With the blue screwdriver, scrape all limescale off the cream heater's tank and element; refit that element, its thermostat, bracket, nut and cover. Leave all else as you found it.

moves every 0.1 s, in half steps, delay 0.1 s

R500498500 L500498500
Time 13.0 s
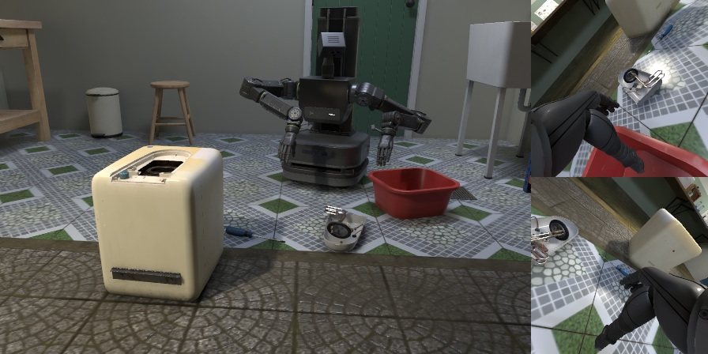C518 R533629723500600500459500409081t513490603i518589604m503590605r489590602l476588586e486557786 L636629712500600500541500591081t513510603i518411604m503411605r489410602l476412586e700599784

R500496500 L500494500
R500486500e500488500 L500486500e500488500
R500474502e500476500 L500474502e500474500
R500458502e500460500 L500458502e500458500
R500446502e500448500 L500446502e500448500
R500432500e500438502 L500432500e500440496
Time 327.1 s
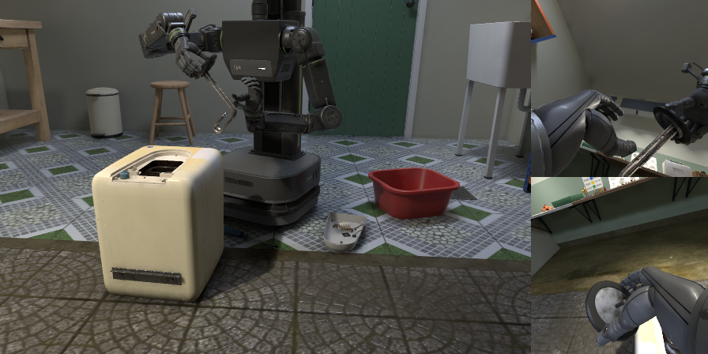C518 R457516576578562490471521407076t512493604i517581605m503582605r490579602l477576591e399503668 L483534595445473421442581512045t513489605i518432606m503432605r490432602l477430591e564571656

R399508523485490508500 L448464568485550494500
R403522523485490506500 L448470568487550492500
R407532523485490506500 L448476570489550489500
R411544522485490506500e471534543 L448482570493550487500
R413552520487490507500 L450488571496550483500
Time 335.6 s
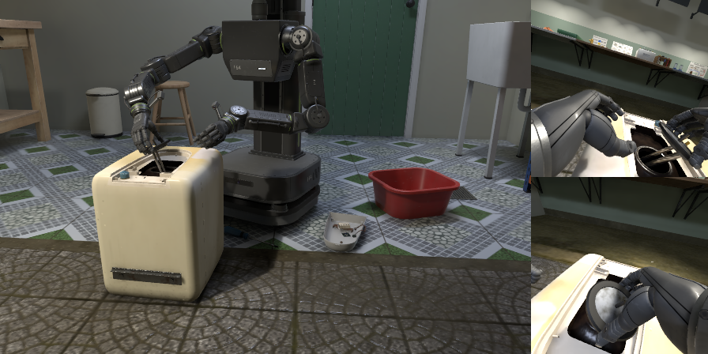C518 R418580580550586493478505403076t513493604i517581605m503582605r490579602l477576591e396530680 L450575584419544461470525592045t513489605i518432606m503432605r490431602l477430591e550569642

R529526489503500525500
R525528489503500527500
R523530489503500529500e524490471
R517532490505500531500
R511532489504500533500
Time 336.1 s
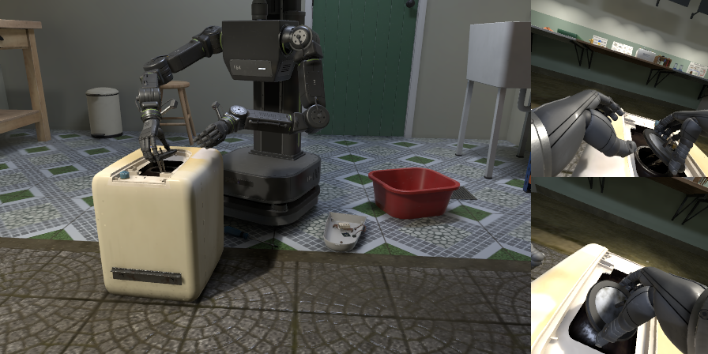C518 R423587577533594495478503403076t513493604i517581605m503581605r490579602l477576591e401528674 L450575584419544461470525592045t513489605i518432606m503432605r490431602l477430591e550569642

R505534491504500535500
R501532492504500533500
R499520494503500525500
hold
hold
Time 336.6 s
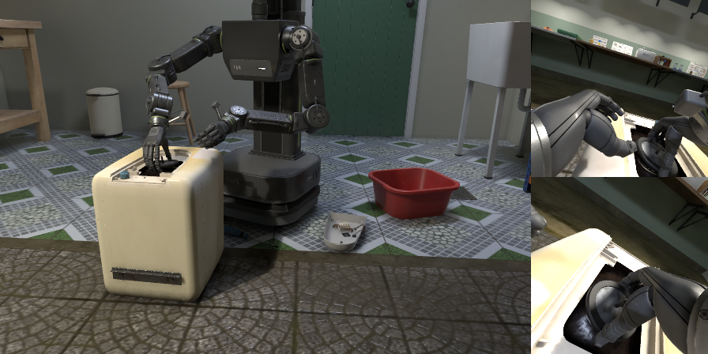C518 R423593576515599498477502403076t513493604i517581605m503581605r490579602l477576591e405528670 L450575584419544461470525592045t513489605i518432606m503432605r490431602l477430591e550569642

Rt499537501r501495500
hold
hold
hold
hold
hold
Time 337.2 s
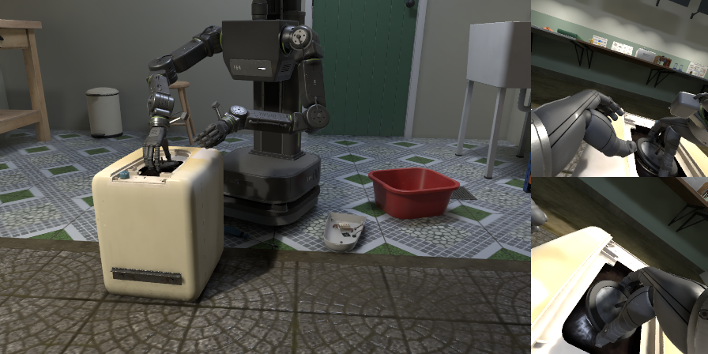C518 R423593576514599498477502403076t513492604i517581605m503581605r490578602l477576591e406528670 L450575584419544461470525592045t513489605i518432606m503432605r490431602l477430591e550569642

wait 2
R502498500501500508500
R502496498504500515500
R502496498506500519500
R500494496508500521500
R500498498508500519500
R500500498506500515500
